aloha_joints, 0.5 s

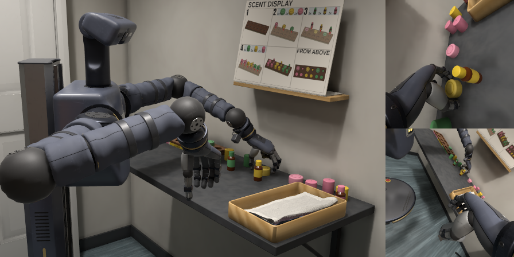R joints 83 105 -64 131 128 -74 -40, 304 -324 973, 0 0 -100, 39 92 0, 62, tips 15 9 125, 21 85 125, 4 85 126, -13 86 122, -27 88 109. L joints 97 48 -110 102 53 -54 44, 613 234 824, 10 26 -96, -94 35 0, 61, tips 15 -8 125, 24 -85 126, 6 -85 125, -10 -40 66, -22 -39 59. Torso joints 574. Base. Camera 217 -1249 1342, 8 97 -24, 100 -8 1
[1.694, 0.843, -1.918, 1.775, 0.932, -0.949, 0.768, 0.64, 0.015, -0.008, 0.125, 0.024, -0.085, 0.126, 0.006, -0.085, 0.125, -0.010, -0.040, 0.066, -0.022, -0.039, 0.059, 1.452, 1.838, -1.118, 2.284, 2.228, -1.298, -0.691, 0.64, 0.015, 0.009, 0.125, 0.021, 0.085, 0.125, 0.004, 0.085, 0.126, -0.013, 0.086, 0.122, -0.027, 0.088, 0.109, 0.574, 0.000, 0.000, 0.000]

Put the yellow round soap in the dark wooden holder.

[1.694, 0.843, -1.918, 1.776, 0.931, -0.949, 0.768, 0.52, 0.015, -0.017, 0.124, 0.024, -0.080, 0.126, 0.006, -0.080, 0.125, -0.010, -0.040, 0.066, -0.021, -0.039, 0.059, 1.453, 1.838, -1.118, 2.284, 2.228, -1.298, -0.691, 0.65, 0.015, 0.009, 0.125, 0.021, 0.086, 0.125, 0.004, 0.086, 0.126, -0.013, 0.086, 0.122, -0.027, 0.088, 0.109, 0.574, 0.000, 0.000, 0.000]
